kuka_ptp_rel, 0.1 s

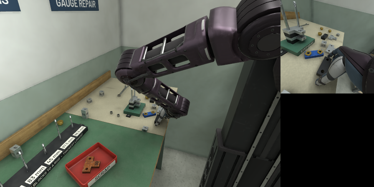R joints 153 115 83 106 8 -63 -76, -229 -381 863, 1 -47 -88, -100 -1 0, 52, tips 13 -5 104, 13 83 105, 5 36 62, -8 34 55, -18 32 50. Torso joints 817. Base. Camera 413 -270 1344, -84 -28 -47, -32 95 2

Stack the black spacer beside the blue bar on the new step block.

GRIP(38.5)
SET_thumb({thumb_x 0.1, thumb_y 4.4, thumb_z 0.1})
SET_index({index_x 0.1, index_y -3.7, index_z 0.0})
